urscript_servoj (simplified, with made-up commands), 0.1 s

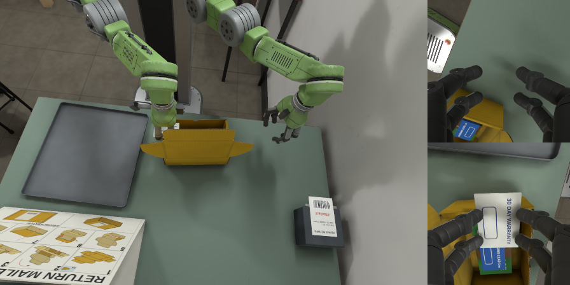R joints -39 13 73 24 55 -141 -90, 473 124 109, -1 -1 -100, -100 -8 1, 38, tips 19 -26 146, 18 28 146, -18 28 146, -18 -29 146. L joints 41 1 90 18 126 149 -69, 442 473 123, 2 -14 -99, 86 51 -6, 39, tips 18 28 147, 18 -28 147, -18 -28 147, -18 28 146. Torso joints 672. Base. Camera 825 229 808, -41 6 -91, -7 99 10
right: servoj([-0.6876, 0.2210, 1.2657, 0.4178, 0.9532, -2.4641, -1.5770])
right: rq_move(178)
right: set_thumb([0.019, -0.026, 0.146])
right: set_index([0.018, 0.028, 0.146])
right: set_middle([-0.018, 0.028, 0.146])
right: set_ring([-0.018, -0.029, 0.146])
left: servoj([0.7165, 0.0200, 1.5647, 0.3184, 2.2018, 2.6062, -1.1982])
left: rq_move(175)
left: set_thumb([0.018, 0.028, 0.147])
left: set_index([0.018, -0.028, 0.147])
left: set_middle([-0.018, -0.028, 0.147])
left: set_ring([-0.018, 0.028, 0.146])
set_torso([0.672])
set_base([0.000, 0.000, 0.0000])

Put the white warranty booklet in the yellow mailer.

right: servoj([-0.7711, 0.4539, 1.0379, 0.3614, 0.8748, -2.3532, -1.5965])
right: rq_move(208)
right: set_thumb([0.019, -0.015, 0.143])
right: set_index([0.018, 0.010, 0.141])
right: set_middle([-0.018, 0.009, 0.140])
right: set_ring([-0.018, -0.010, 0.140])
left: servoj([0.7172, 0.0189, 1.5671, 0.3173, 2.2015, 2.6080, -1.1999])
left: rq_move(174)
set_base([0.000, 0.000, -0.0001])
